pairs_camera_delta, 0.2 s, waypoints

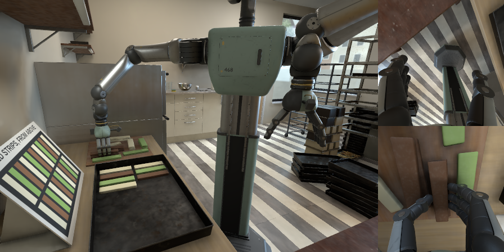R -459 135 1082, -2 96 27, 40 25 -88, 29, tips 0 -25 144, 23 22 146, 0 22 146, -23 21 147. L 325 34 620, -1 96 27, -96 -9 25, 126, tips 0 76 145, 23 -74 147, 0 -74 147, -23 -74 147. Base. Camera 472, 2 -96 -27

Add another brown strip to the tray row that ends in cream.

R: position x=+3 y=-12 z=-9 rotation rx=+0.5 ry=+0.0 rz=+0.1 grip=-15 thumb thumb_x=+0 thumb_y=+4 thumb_z=-1 index index_x=+0 index_y=-1 index_z=+0 middle middle_x=+0 middle_y=-2 middle_z=+0 ring ring_x=+0 ring_y=-3 ring_z=-1 | L: position x=+0 y=+0 z=+0 | base forward=+0 left=+0 turn_left=+0.0
